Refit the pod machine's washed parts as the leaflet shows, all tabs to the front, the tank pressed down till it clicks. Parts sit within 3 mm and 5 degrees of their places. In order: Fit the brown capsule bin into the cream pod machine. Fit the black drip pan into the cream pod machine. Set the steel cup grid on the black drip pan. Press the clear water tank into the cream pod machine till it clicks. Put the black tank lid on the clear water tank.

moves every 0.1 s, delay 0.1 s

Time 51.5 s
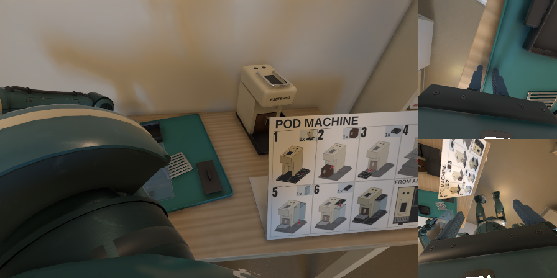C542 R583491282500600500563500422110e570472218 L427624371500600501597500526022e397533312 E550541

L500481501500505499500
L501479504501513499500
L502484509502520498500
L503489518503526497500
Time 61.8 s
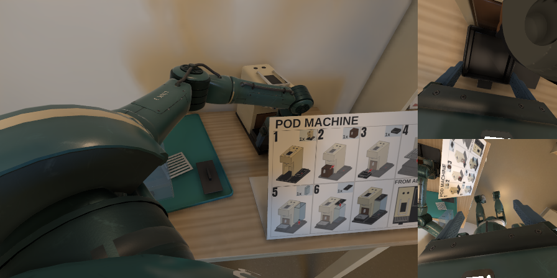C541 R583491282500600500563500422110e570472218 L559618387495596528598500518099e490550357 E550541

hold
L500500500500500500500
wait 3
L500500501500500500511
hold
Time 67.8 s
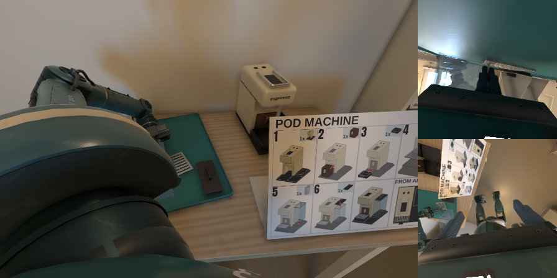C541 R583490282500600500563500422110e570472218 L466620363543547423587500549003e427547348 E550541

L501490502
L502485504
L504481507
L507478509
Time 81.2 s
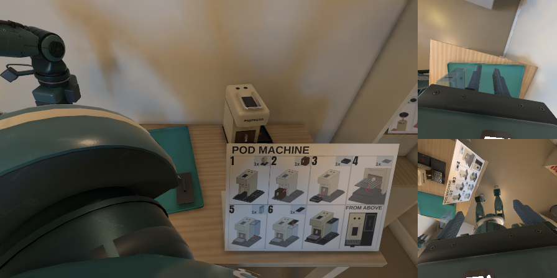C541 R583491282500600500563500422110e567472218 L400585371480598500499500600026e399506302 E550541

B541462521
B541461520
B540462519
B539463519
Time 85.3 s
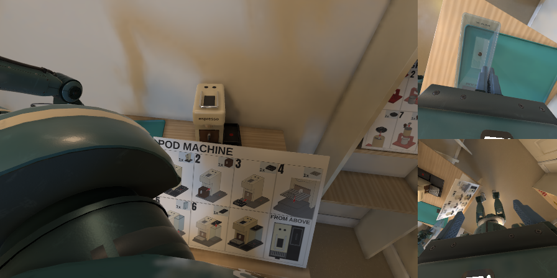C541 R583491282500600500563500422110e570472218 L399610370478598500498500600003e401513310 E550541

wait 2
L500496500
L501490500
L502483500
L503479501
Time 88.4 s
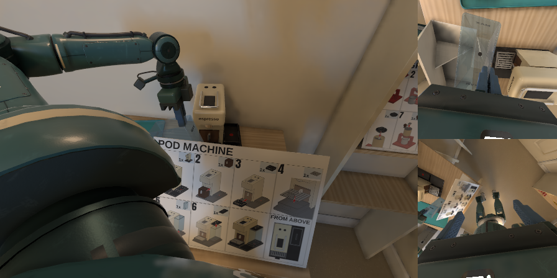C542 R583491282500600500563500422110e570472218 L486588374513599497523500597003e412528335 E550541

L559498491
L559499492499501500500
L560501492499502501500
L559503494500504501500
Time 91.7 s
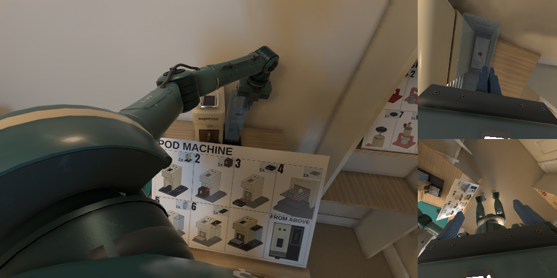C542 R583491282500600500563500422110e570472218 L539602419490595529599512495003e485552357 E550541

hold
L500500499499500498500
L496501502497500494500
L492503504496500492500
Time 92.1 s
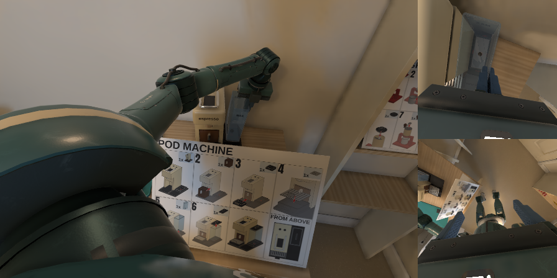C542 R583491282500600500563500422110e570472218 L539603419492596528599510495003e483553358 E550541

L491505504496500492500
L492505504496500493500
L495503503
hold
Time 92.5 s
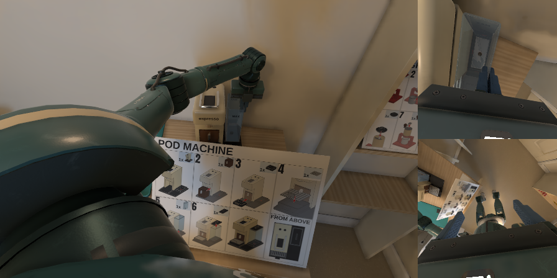C542 R583491282500600500563500422110e570472218 L536605420501597523600500494003e478554358 E550541

hold
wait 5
L499499500
hold
hold
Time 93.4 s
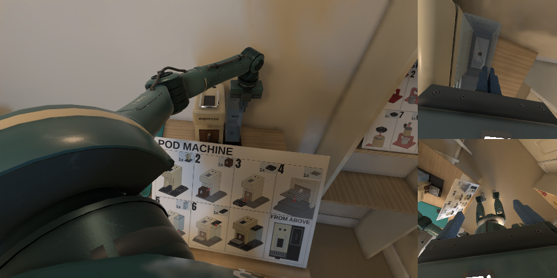C542 R583491282500600500563500422110e570472218 L535605420501597523600500494003e478554358 E550541

hold
L499502500
L499505501
L499506501
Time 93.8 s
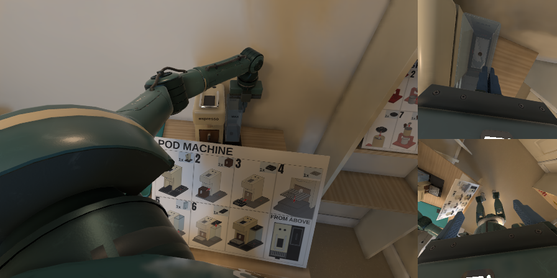C542 R583491282500600500563500422110e570472218 L535606421501597523600500494003e478554358 E550541

L499507501499500500500
L498510502
L498512502498500499500
L498514502
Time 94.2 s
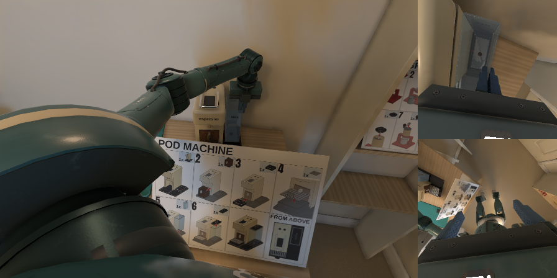C541 R583491282500600500563500422110e570472219 L535606421501597523600500494003e478555359 E550541

L498515502
L498515502
hold
hold
L498508501500500500500
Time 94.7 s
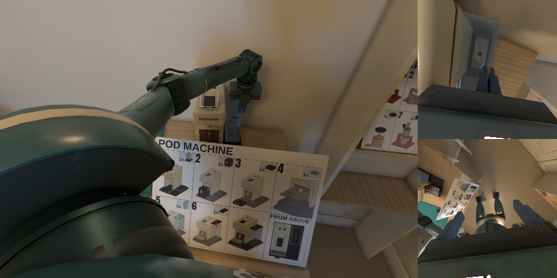C541 R583491282500600500563500422110e570472219 L535606422502597523600499494003e479555359 E550541

L499503500500500501500
L499499500
L499496500
hold
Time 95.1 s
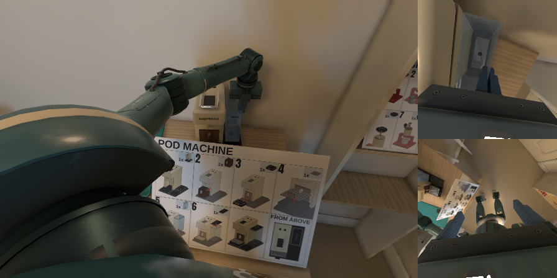C542 R583490282500600500563500422110e570472218 L535606420501597523600500494003e478555358 E550541

hold
hold
L500499499
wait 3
L499499499500500500512
hold
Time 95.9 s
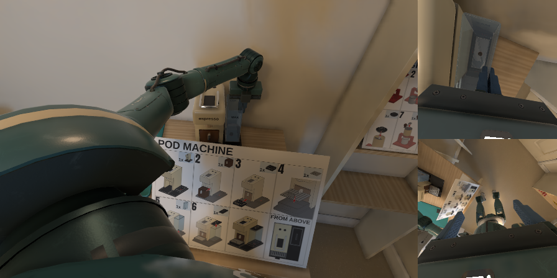C542 R583491282500600500563500422110e570472218 L535606420501597523600500494004e478555358 E550541

hold
hold
hold
hold
hold
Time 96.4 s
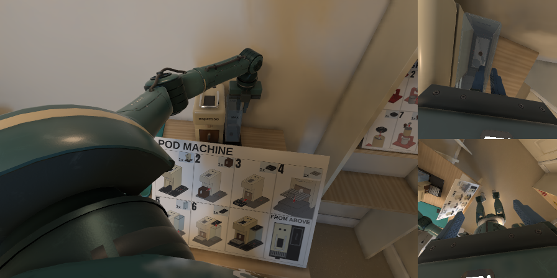C541 R583491282500600500563500422110e570472218 L535606420501597523600500494015e477555358 E550541

hold
hold
L501501500
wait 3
L500490499
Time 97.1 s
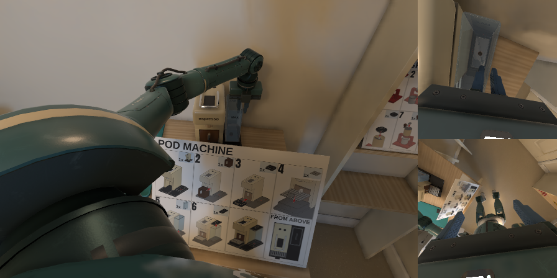C541 R583491282500600500563500422110e570472218 L535606420501597523600500494015e478555358 E550541

L500478497
L499470496501500499500
L497467494
L492464490500501498500
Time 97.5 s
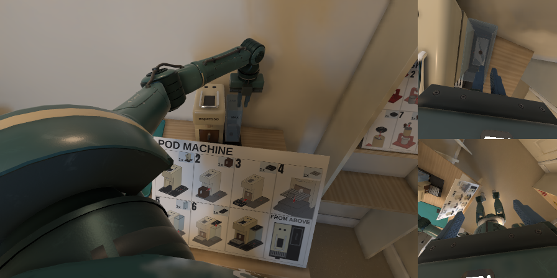C541 R583491282500600500563500422110e570472218 L535597419502597524600499494015e476552359 E550541

L485461484500502497500
L474462476
L467466471499501499515
L463474470
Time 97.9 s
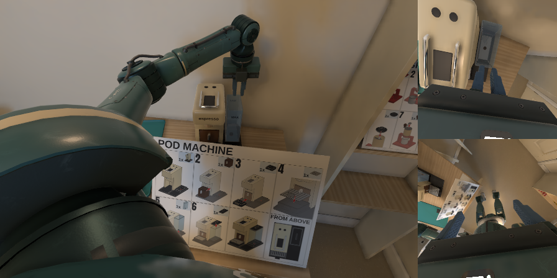C541 R583491282500600500563500422110e570472218 L527581411505597524600496492015e464548360 E550541

L461481471498501500500e454489492
L458490471
L455497471498500500500
L454504473497500500500
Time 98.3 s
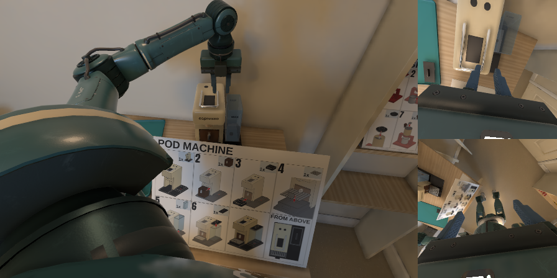C542 R583490282500600500563500422110e570472218 L510574399506597523600496491030e445544357 E550541

L454510476
L454516478498500501500
L452521478498500501500
L450524479497500500500
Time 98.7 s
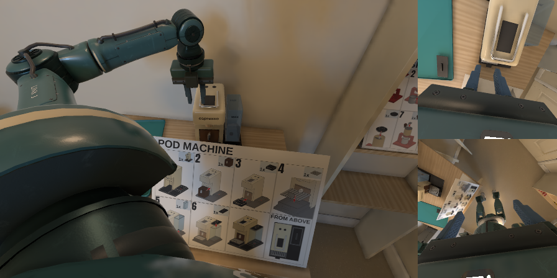C542 R583490282500600500563500422110e570472218 L488580388505598520600496492030e419536343 E550541

L449526480497499500500
L450527481e469479460
L451528481498500500500e474483461
L452530481498499500500
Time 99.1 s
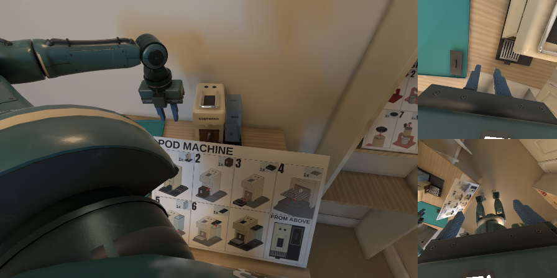C541 R583490282500600500563500422110e570472218 L467592380506598517600496492030e405527326 E550541

L453533480
L457535479500498501500
L460537479501498502500
L466540480501498502500e494495484
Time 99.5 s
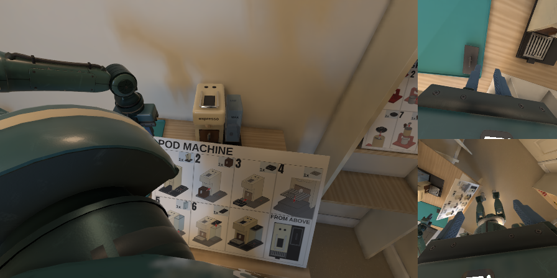C541 R583491282500600500563500422110e570472218 L450605373505599517600496495030e400522316 E550541

L472540482502498502500e497500492
L479537486502499502500e499502499
L484532491502499502500e500504503
L490525495
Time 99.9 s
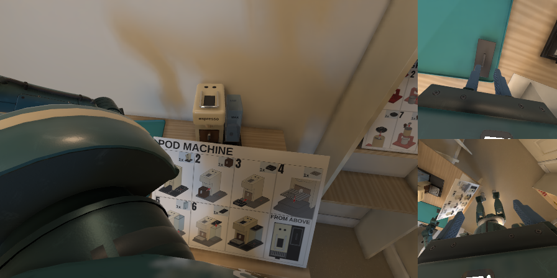C541 R583490282500600500563500422110e570472218 L439623366501598520600499497030e398522312 E550541

L495518497501500500500
L498510498501500500500
hold
L500500500
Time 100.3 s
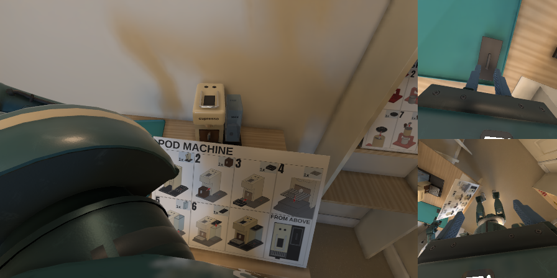C542 R583490282500600500563500422110e570472218 L437628365501598521600499497030e399523313 E550541

hold
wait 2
L501507503
L501515506500499501500
L502519507
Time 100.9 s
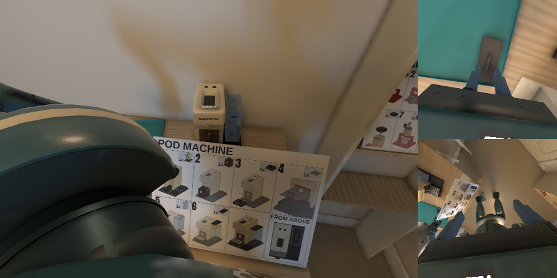C541 R583490282500600500563500422110e570472218 L437630366501598521600500498030e400525316 E550541

L502519506
L501517504
L500515503
L499512502
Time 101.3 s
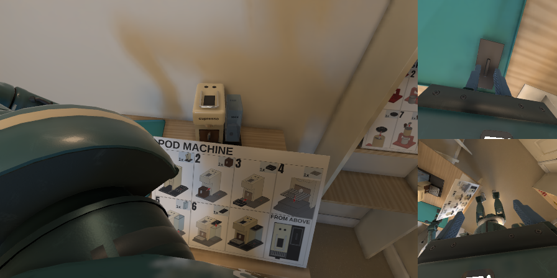C541 R583490282500600500563500422110e570472218 L438637368500598521600500498030e402528322 E550541

L500509501
L500505500
L500501500500499500500
hold
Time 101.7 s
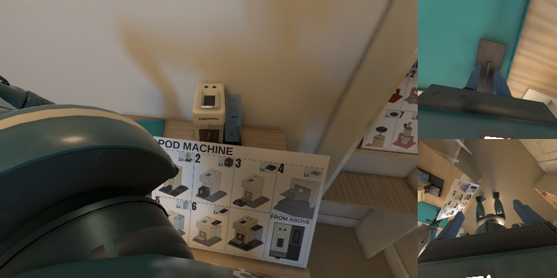C542 R583490282500600500563500422110e570472218 L438641369500598521600500498030e403529324 E550541

L500500500500500500470
hold
L500500500
hold
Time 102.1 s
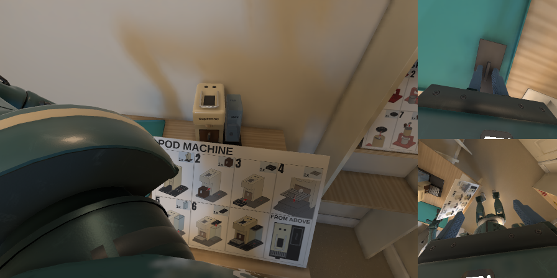C541 R583490282500600500563500422110e570472218 L438641369500598521600500499017e403529324 E550541

hold
hold
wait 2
L500495500
L500489500
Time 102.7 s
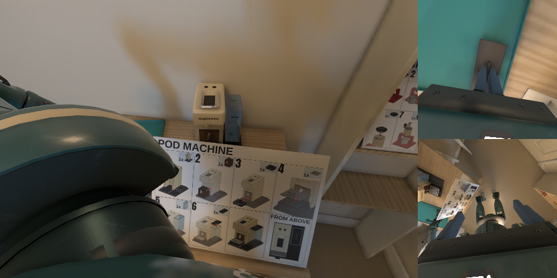C541 R583490282500600500563500422110e570472218 L438641369500598521600500499007e403529324 E550541

L501482502
L502477504e494494487
L504474506
L504475508
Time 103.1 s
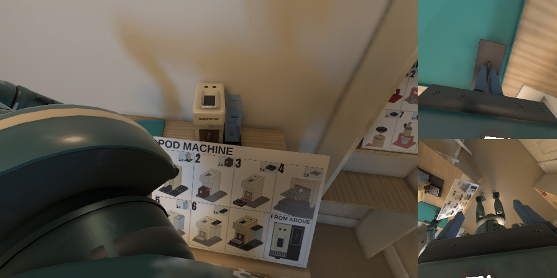C541 R583490282500600500563500422110e570472218 L438634369500598521600500499007e401527320 E550541

L504480506
L503486505
L502493503
hold
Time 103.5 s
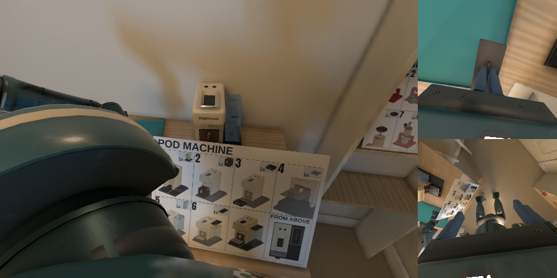C541 R583490282500600500563500422110e570472218 L440624372500598521600500499007e400524317 E550541

hold
hold
L505492507
L510483516500501500500
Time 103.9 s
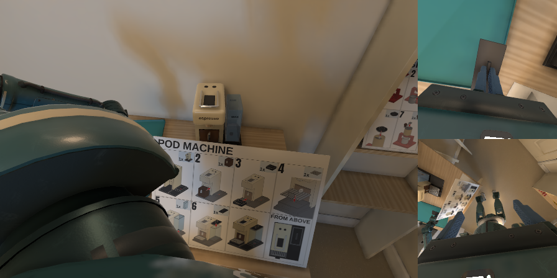C541 R583490282500600500563500422110e570472218 L441623373500598521600500499007e400524317 E550541

L515474523
L519469527500502500500
L524463531
L528459532500501500500e509511519
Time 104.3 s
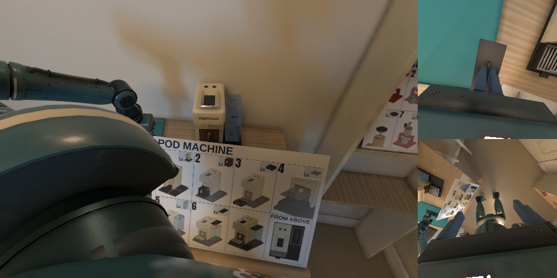C541 R583490282500600500563500422110e570472218 L449610384500598521600500496007e402526322 E550541

L532457532e512515524
L535457531
L537458528
L538458526
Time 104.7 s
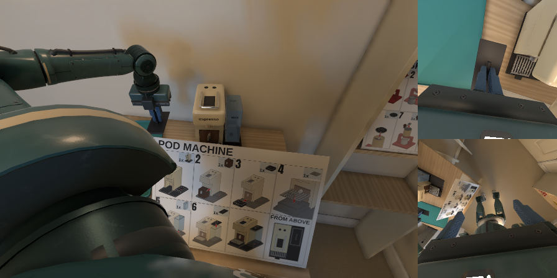C541 R583491282500600500563500422110e570472218 L463593397500598521600500496007e409533333 E550541

L538457525
L539457524
L540461523
L544467523
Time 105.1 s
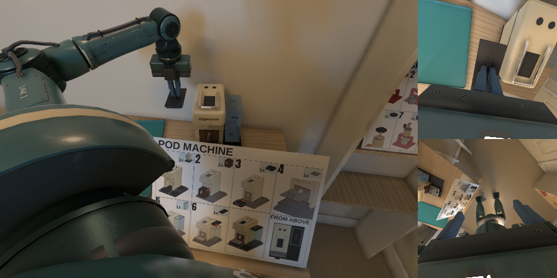C541 R583491282500600500563500422110e570472218 L479575406500598521600501496007e424539347 E550541

L550479522
L556489522
L560497520
L560502519501500499500
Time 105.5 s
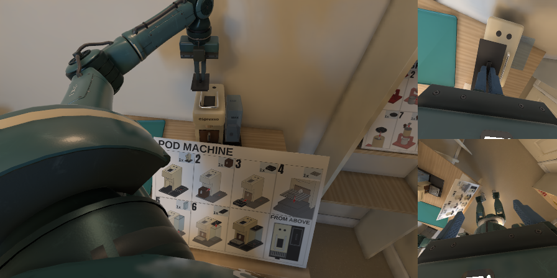C542 R583491282500600500563500422110e570472218 L502568415500598520600501496007e449542358 E550541

L560508519501501499500e560497511
L556513520
L548523518
L538534515501500500500
